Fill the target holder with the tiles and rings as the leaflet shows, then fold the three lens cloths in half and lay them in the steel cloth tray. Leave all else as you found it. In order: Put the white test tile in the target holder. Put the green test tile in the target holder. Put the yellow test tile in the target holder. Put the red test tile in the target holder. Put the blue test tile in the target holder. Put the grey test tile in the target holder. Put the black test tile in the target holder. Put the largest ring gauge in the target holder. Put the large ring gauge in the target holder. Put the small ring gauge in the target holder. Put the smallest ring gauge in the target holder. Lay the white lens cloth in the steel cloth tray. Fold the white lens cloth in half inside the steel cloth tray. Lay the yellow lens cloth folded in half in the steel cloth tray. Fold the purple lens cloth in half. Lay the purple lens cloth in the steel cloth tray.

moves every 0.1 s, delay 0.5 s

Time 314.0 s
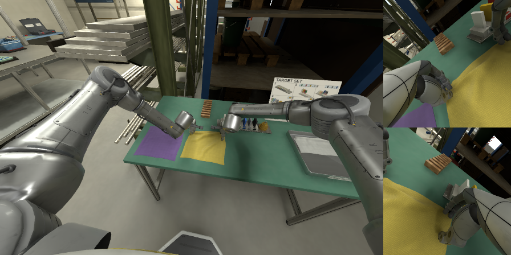C544 R549654392500600501521499598042t514522634i526580635m507579635r489543572e597554317 L499654398500600500480500402000t519447632i525432634m507436634r489454560e431547345 E510544

Rt500502500i500495499m500498500r500500497 Lt500489495
Rt499499500r500500497 Lt500489495
Rt499501500r500501498 Lt500489495
Rt500508498i499492499m500496499 Lt500489495
R500504497t501515496i498488498m500493498r500501498 Lt500489495
R500505497t501515496m500493498r500501498 Lt500489495
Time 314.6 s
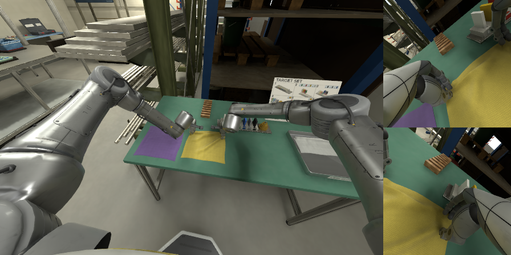C544 R549654392500600501521499598029t515531633i525578635m507574634r489543567e597554317 L499654398500600500480500402000t519447632i525432634m507436634r489454560e430547345 E510544

R500505497t500510497i499488498m500494499r500501497 Lt500489495
Rt499505499i499488498 Lt500489495
Rt499503500i499487498m500497500r500501498 Lt500489495
Rt499503500m500497500r500501499 Lt500489495
Rt499503499i499488497m500496499r500501499 Lt500489495
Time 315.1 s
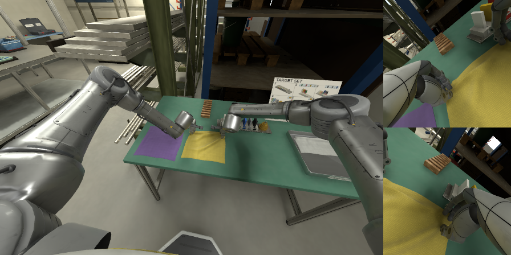C544 R549654392500600502521498598013t518542630i525575635m507567633r489545563e597554317 L499654398500600500480500402000t519447632i525432634m507436634r489454560e430547345 E510544

R500499499500500500500t497487505i500502500m500504503r500497511 L500499499500500500500t500489495
Rt498490505m500502503r500497511 Lt500489495
Rt498492505m500500503 Lt500489495
Rt500501501 Lt500489495
Rt500503500m500495500 L500500499t500489495
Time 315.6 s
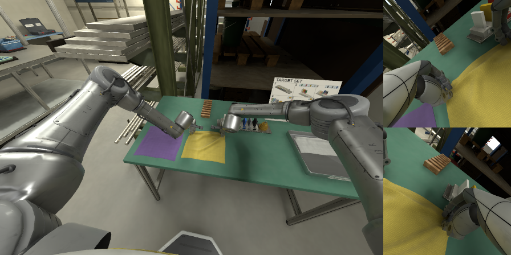C544 R549654392500600502521498598001t519548629i526570635m507561632r489546561e597554317 L499654398500600500480500402000t519447632i525432634m507436634r489454560e430547345 E510544

Rt501504500i500501500m500495500 Lt500489495
Rm500495500 Lt500489495
Rm500495499 Lt500489495
Rt501504500m500494499 Lt500489495
Rt499491500i500492500m500509499 Lt500489495
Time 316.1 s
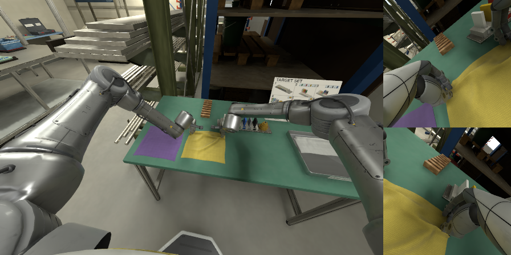C544 R549653392500600502521498598010t517541634i526573635m507562636r489543571e597554317 L499654397500600500480500402000t519447632i525432634m507436634r489454560e430547345 E510544

Rt498486500i500495501m500517500 Lt500489495
R500499500t497480499i500499500m500518500 Lt500489495
R500497501t497482499i500503500m500509501 Lt500489495
R500496502t498488499i500504500m500502500 Lt500489495
R501497503500499500500t500499500i500502500m500499500 Lt500489495
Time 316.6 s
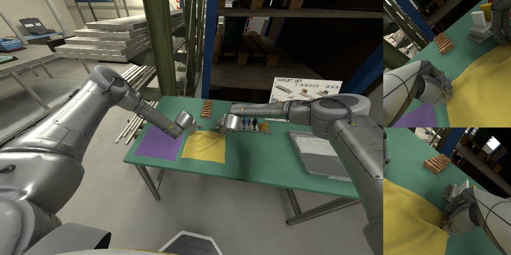C544 R549653392500600502521498598004t517544635i526574635m507555635r489543571e597554317 L499654398500600500480500402000t519447632i525432634m507436634r489454560e430547345 E510544

R501498503t501505501 Lt500489495
R501499502t501506501 Lt500489495
R500499501t501504501 Lt500489495
Lt500489495
R500499500t500501500 Lt500489495
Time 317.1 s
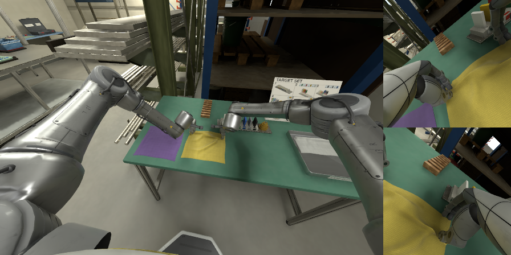C544 R549653393500600502521498598034t514522633i526572636m507573635r489543571e597554317 L499654397500600500480500402000t519447632i525432634m507436634r489454560e430547345 E510544

Lt500489495
Lt500489495
Lt500489495
Lt500489495
R501500499 Lt500489495
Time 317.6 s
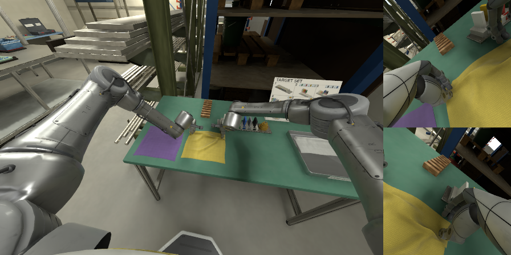C544 R549652394500600502520498598028t515529634i526573635m507572635r489543571e596554317 L499654397500600500480500402000t519447632i525432634m507436634r489454560e430547345 E510544

R501503499 Lt500489495
R501505499499501500500 Lt500489495
R500505499 Lt500489495
R500505499 Lt500489495
Lt500489495
R500503499 Lt500489495
Lt500489495
Lt500489495
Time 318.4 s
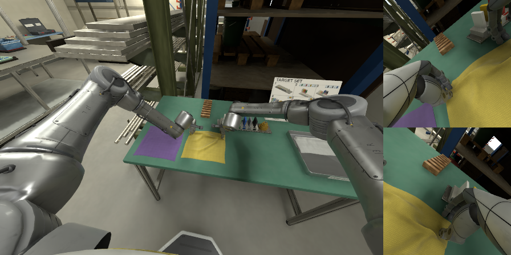C544 R549654395500600501521499598028t515529634i526573635m507572635r489543571e596555317 L499654398500600500480500402000t519447632i525432634m507436634r489454560e430547345 E510544

Rt500501500 Lt500489495
Lt500489495
Lt500489495
Lt500489495
Rt500503500i500497500m500497500 Lt500489495
Rt501504500i500495500m500495500 Lt500489495
Ri500495500 Lt500489495
Rt501505500i500495500m500495500 Lt500489495
Rt501505500i500495500m500495500 Lt500489495
Rt501506500i500495500m500495500 Lt500489495
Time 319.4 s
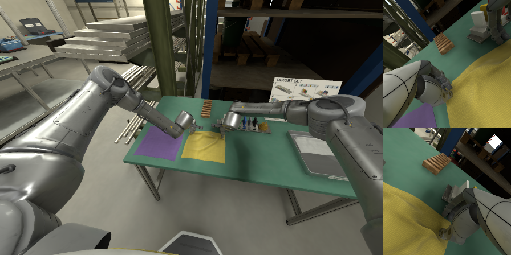C544 R549654395500600500521500598027t515529634i526572635m507572635r489543571e596555318 L499654398500600500480500402000t519447632i525432634m507436634r489454560e430547345 E510544

Rt501507500i500495500m500495500 Lt500489495
R500504499t500502499i500495500m500495500 Lt500489495
Ri500494500m500495500 Lt500489495
Ri500494500m500495500 Lt500489495
Ri500494500m500495500 Lt500489495
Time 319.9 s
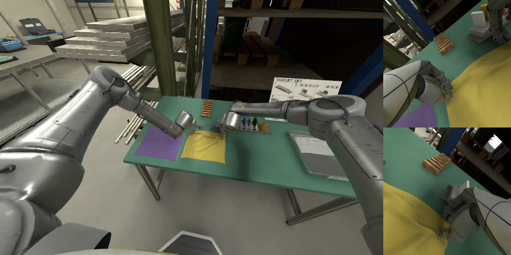C544 R549654395500600500521500598019t515530635i526565636m507564635r489543571e596555318 L499654398500600500480500402000t519447632i525432634m507436634r489454560e430547345 E510544

Ri500493499m500494500 Lt500489495
Ri500496499m500499500 Lt500489495
Rt501511498i498496498m499496498r500500499 Lt500489495
Rt502519496i498494498m499492496r500500497 Lt500489495
Rt503524493i498493497m499489494 Lt500489495
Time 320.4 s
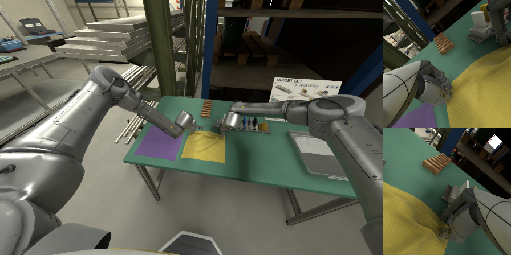C544 R549654395500600500521500598012t515529634i526557636m507558636r489543571e596555318 L499654398500600500480500402000t519447632i525432634m507436634r489454560e430547345 E510544

Rt502523493m499492496r500500497 Lt500489495
Rt502521494i498495498m499493497r500500497 Lt500489495
Rt502518494r500500497 Lt500489495
Rt502518494i498496498m500493497r500500497 Lt500489495
Rt502519494i498495498r500501497 Lt500489495
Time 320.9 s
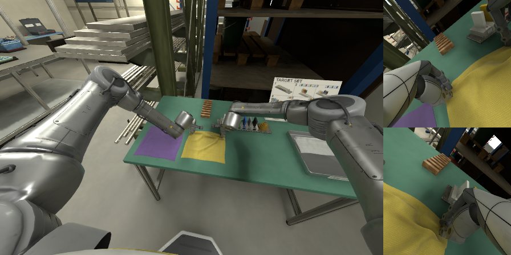C544 R549654395500600500521500598000t516534634i524547633m506552634r489543570e596555318 L499654398500600500480501402000t519447632i525432634m507436634r489454560e430547345 E510544

Rt502519494r500501497 Lt500489495
Rt502519494m499492497r500501497 Lt500489495
Rt502519493m499492496 Lt500489495
Rt502519493r500501498 Lt500489495
R500502499t502520493 L500498500t500489495
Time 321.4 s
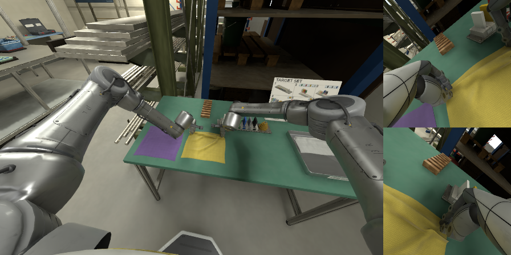C544 R549654395500600500521500598000t516538633i524546633m506550634r489543565e596555318 L499654398500600500480500402000t519447632i525432634m507436634r489454560e430547345 E510544

R500500499t502520493r500502499 L500497500t500489495
R500496499t502520493 L500494499t500489495
R500493499t502520493 L500491498t500489495
R500490498500499500500t502520493 L499490498t500489495
R500490497t502520493 L499490498t500489495
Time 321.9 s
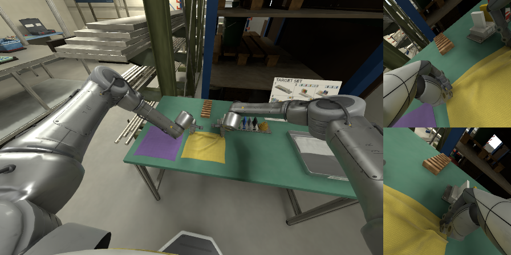C544 R549654395500600500521500598000t516537634i523547633m508549634r489545561e596555318 L499654398500600500480500402000t519447632i525432634m507436634r489454560e430547345 E510544

R500490497t502520493 L499490498t500489495
R499490496t502519493 L500491498499499500500t500489495
R499490496500499500500t502519493 L500491498t500489495
R500491496t502519493 L499491497t500489495
R500491496500499500500t502519493 L499491497t500489495
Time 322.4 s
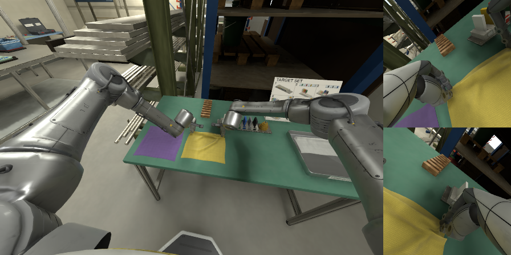C544 R549651394500600500520500598000t516538634i523547633m508550634r489547560e597552317 L499650397500600500480500402000t519447632i525432634m507436634r489454560e429544344 E510544

R499491496t502519493 L499491497t500489495e504492500
R500492497t502519493 L500492498t500489495e504493500
R500494497t502519493 L500493498500499501500t500489495
R500496498t502519493 Lt500489495
R500497498t502519493 L499497499t500489495
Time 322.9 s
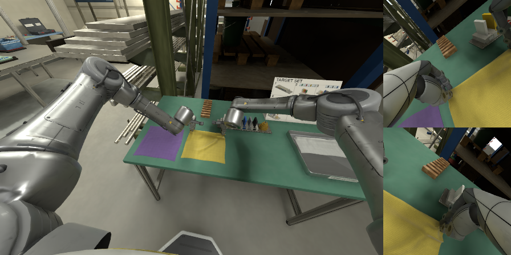C544 R549647393500600500519500598000t517538634i523547633m508550634r489547560e598549316 L499646396500600500481500402000t519447632i525432634m507436634r489454560e428540344 E510544

Rt502519493 Lt500489495
Rt502519493 Lt500489495
Rt502519493 Lt500489495
Rt502519493 Lt500489495
Rt502519493 Lt500489495
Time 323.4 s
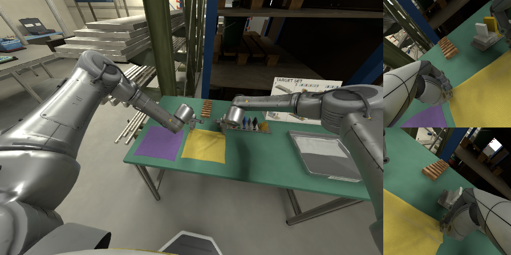C544 R549643392500600500519500598000t517538634i523547633m508550634r489547560e599547316 L499643396500600500482499402000t519447632i525432634m507436634r489454560e429537344 E510544

Rt502519493 Lt500489495
Rt502519493 Lt500489495
R500497498500499500500t502519493 L500497498t500489495
R500494497t502519493 L500494496t500489495
R500487495t502519493 L499489494t500489495
R499481492t502519493 L499484492t500489495
R498477491500499500500t502519493 L499481491t500489495
R498477491t502519493 L499479491501499500500t500489495
R499478491t502519493 L499479491t500489495e499484497
R499477492500499500500t502519493 L499480491t500489495e501484497
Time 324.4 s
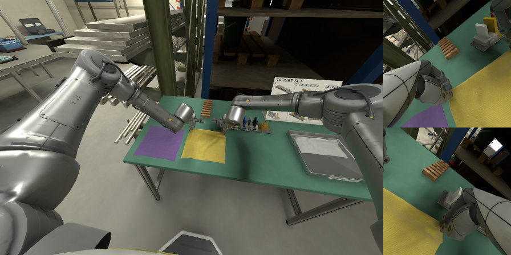C544 R549642391500600500518500598000t517538634i523547633m508550634r489547560e600545315 L499641395500600500482500402000t519447632i525432634m507436634r489454560e428535343 E510544

R499477492t502519493 L499480491t500489495e499484496
R499477492t502519493 L499480492500499500500t500489495e498485496
R499476492t502519493 L499479493t500489495e499485496
R499476493499499500500t502519493 L499478494t500489495e498483495
R499477495t502519493 L499479494t500489495e499484495
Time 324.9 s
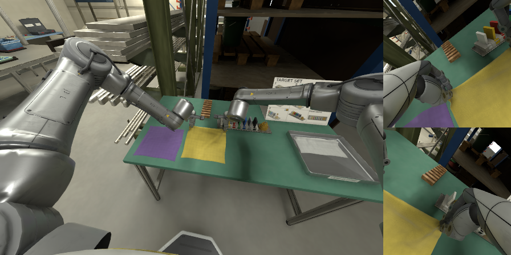C544 R548630387500600501517499599000t517538634i523547633m508550634r489547560e604537313 L498631391500600501482501402000t519447632i525432634m507436634r489454560e425526341 E510544

R499476496t502519493 L499479495t500489495e500485495
R500476496t502519493 L499478497t500489495e500485495
R500476496t502519493 L499478498t500489495e501486495
R499476497t502519493 L500478498t500489495e501485494
R500476498t502519493 L500478497t500489495
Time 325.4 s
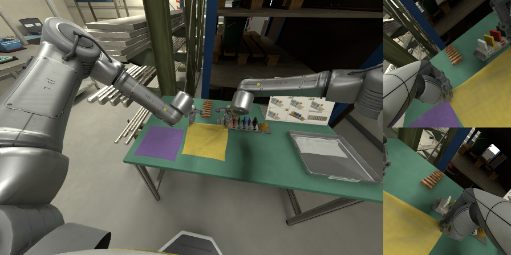C544 R548618384500600500516500599000t517538634i523547633m508550634r489547560e607529310 L498620388500600501483501401000t519447632i525432634m507436634r489454560e423517339 E510544

R500475498t502519493 L500478497t500489495
R500476498t502519493 L500478498t500489495
R500477498t502519493 L499478498t500489495
R500476498t502519493 L499478498t500489495
R500479498t502519493 L500480498t500489495e503486494
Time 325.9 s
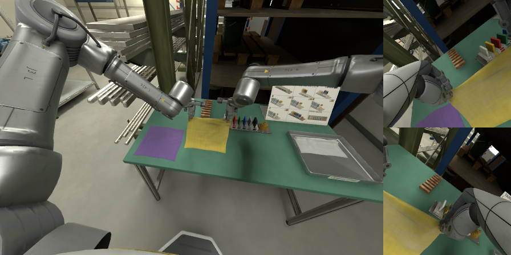C544 R547605383500600500516500599000t517538634i523547633m508550634r489547560e608521307 L498609387500600501483501401000t519447632i525432634m507436634r489454560e422508335 E510544

R500482498t502519493 L500484498t500489495
R500487498t502519493 L500489499t500489495
R500492499t502519493 L499493499t500489495
Rt502519493 Lt500489495
Rt502519493 Lt500489495
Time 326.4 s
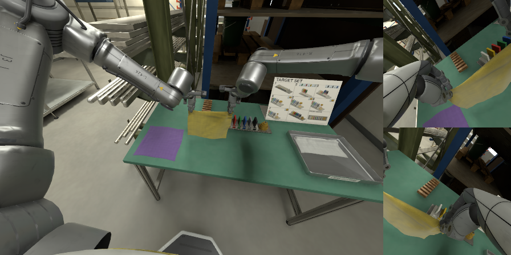C544 R548593382500600500516500599000t517538634i523547633m508550634r489547560e609515304 L498597386500600501483501401000t519447632i525432634m507436634r489454560e421500331 E510544

R500499498t502519493 L500499499t500489495i499507498
Rt502519493 Lt500489495
Rt502519493 Lt500489495
Rt502519493 Lt500489495
Rt502519493 Lt500489495
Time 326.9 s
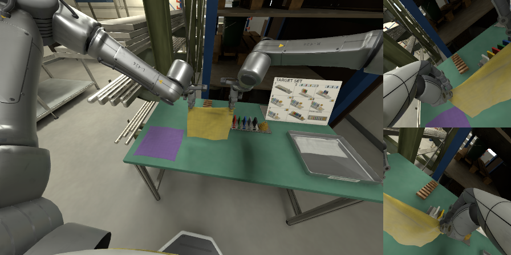C544 R548588382500600500516500599000t517538634i523547633m508550634r489547560e609514303 L497593386500600501483501401000t519447632i525432634m507436634r489454560e421498330 E510544

R499498498t502519493 L499498498t500489495
R499496498t502519493 L499496498t500489495
R499494497t502519493 L499494497t500489495
R500492496t502519493 L500493496499499500500t500489495
R500492495t502519493 L500492496t500489495
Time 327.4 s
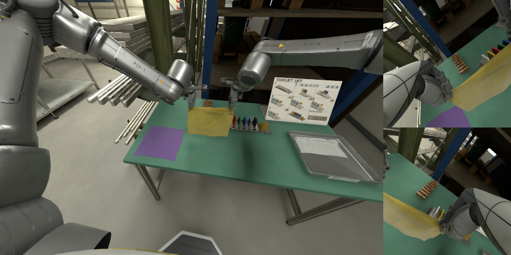C544 R548588382500600500516500599000t517538634i523547633m508550634r489547560e609514303 L498593386500600501483501401000t519447632i525432634m507436634r489454560e421498330 E510544

R499492496t502519493 L500491496t500489495
R499493497t502519493 L499492497t500489495
R499494497t502519493 L499494497t500489495
Rt502519493 Lt500489495
R500498498t502519493 L500498498t500489495
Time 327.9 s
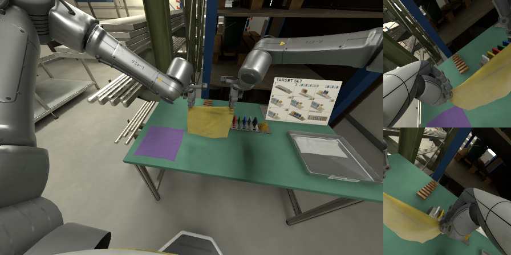C544 R547586381500600500516500599000t517538634i523547633m508550634r489547560e610513303 L497591385500600500484500401000t519447632i525432634m507436634r489454560e420497329 E510544

Rt502519493 Lt500489495
Rt502519493 Lt500489495
Rt502519493 Lt500489495
Rt502519493 Lt500489495
Rt502519493 Lt500489495
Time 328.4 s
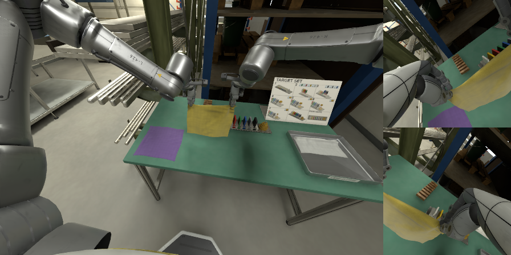C544 R547583380500600500516500599000t517538634i523547633m508550634r489547560e610511302 L497588384500600500484500401000t519447632i525432634m507436634r489454560e420495327 E510544

Rt502519493 Lt500489495 B500497500
Rt502519493 Lt500489495 B500491500
Rt502519493 Lt500489495 B500484500
Rt502519493 Lt500489495 B500477500
Rt502519493 Lt500489495 B501470500
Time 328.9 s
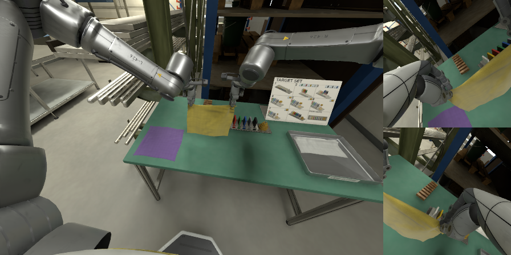C544 R547583380500600500516500599000t517538634i523547633m508550634r489547560e610511302 L497588384500600500484500401000t519447632i525432634m507436634r489454560e420495327 E510544

Rt502519493 Lt500489495 B501464500
Rt502519493 Lt500489495 B500459499
Rt502519493 Lt500489495 B500453499
Rt502519493 Lt500489495 B501448500
Rt502519493 Lt500489495 B501443500
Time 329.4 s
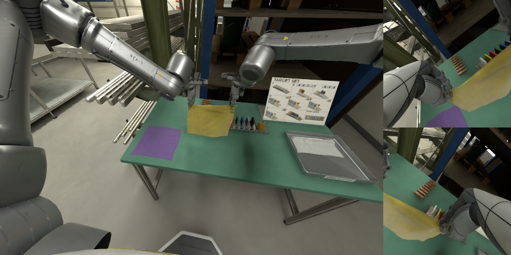C544 R547583380500600500516500599000t517538634i523547633m508550634r489547560e611511301 L498588384500600500484500401000t519447632i525432634m507436634r489454560e421495327 E510544

Rt502519493 Lt500489495 B501440499
Rt502519493 Lt500489495 B501436499
Rt502519493 Lt500489495 B501433500
Rt502519493 Lt500489495 B501430500
Rt502519493 Lt500489495 B501428499
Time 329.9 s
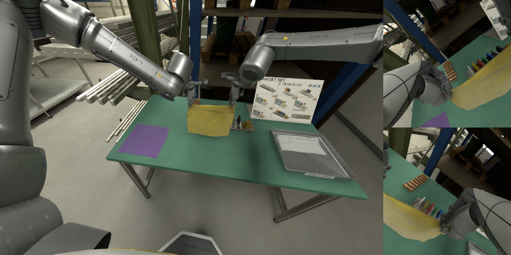C544 R547583380500600500516500599000t517538634i523547633m508550634r489547560e611511302 L497588384500600500484500401000t519447632i525432634m507436634r489454560e421495327 E510544

Rt502519493 Lt500489495 B501427499
Rt502519493 Lt500489495 B501427500
Rt502519493 Lt500489495 B501427500
Rt502519493 Lt500489495 B501428499
Rt502519493 Lt500489495 B501429499
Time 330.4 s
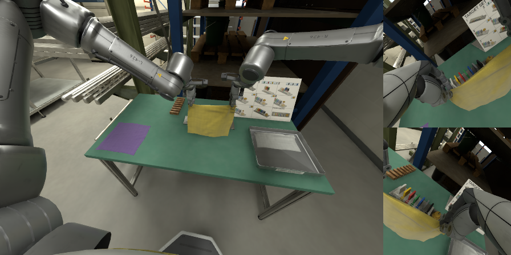C544 R547583380500600500516500599000t517538634i523547633m508550634r489547560e614511301 L497588384500600500484500401000t519447632i525432634m507436634r489454560e424495326 E510544

Rt502519493 Lt500489495 B501431500
Rt502519493 Lt500489495 B500433500
Rt502519493 Lt500489495 B500437499
Rt502519493 Lt500489495 B501441499
Rt502519493 Lt500489495 B501445500
